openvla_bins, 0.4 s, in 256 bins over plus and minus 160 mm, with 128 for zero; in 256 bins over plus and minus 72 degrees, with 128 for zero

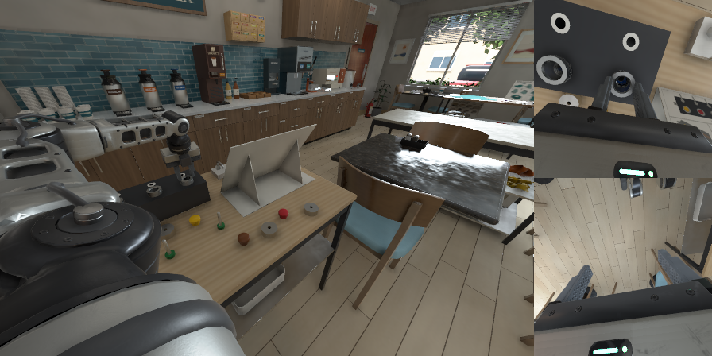R 373 82 -63, 0 84 54, -67 -40 63, 110. L -304 -11 665, -16 71 68, 78 -33 53, 34. Base. Head 48 32. Camera 481, 0 -84 -54

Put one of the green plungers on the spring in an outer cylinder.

128 128 128 128 128 128 255 129 127 114 128 129 127 80 128 128 128 128 128
